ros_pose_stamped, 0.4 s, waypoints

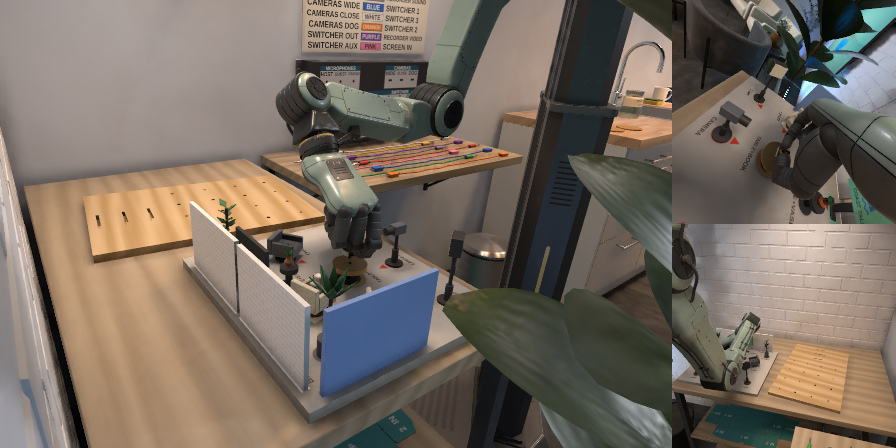R 229 484 63, -2 1 -100, -79 62 2, 3, tips 22 39 129, 25 69 130, 8 54 76, -14 52 68. Base. Camera 60 1111 397, 27 -88 -40, -95 -32 5
pose: {position: {x: 0.2285, y: 0.4836, z: 0.0626}, orientation: {x: 0.436, y: -0.900, z: -0.010, w: 0.008}}
gripper: {position: 0.0033}
thumb: {thumb_x: 0.0223, thumb_y: 0.0392, thumb_z: 0.1290}
index: {index_x: 0.0250, index_y: 0.0686, index_z: 0.1305}
middle: {middle_x: 0.0080, middle_y: 0.0544, middle_z: 0.0759}
ring: {ring_x: -0.0136, ring_y: 0.0519, ring_z: 0.0678}
base: {forward: 0.0000, left: 0.0000, turn_left: 0.000}

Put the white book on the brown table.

pose: {position: {x: 0.2285, y: 0.4836, z: 0.0586}, orientation: {x: 0.433, y: -0.901, z: -0.013, w: 0.007}}
gripper: {position: 0.0000}
thumb: {thumb_x: 0.0232, thumb_y: 0.0481, thumb_z: 0.1252}
index: {index_x: 0.0263, index_y: 0.0602, index_z: 0.1259}
middle: {middle_x: 0.0080, middle_y: 0.0536, middle_z: 0.0764}
ring: {ring_x: -0.0136, ring_y: 0.0520, ring_z: 0.0678}
base: {forward: 0.0004, left: 0.0000, turn_left: 0.000}
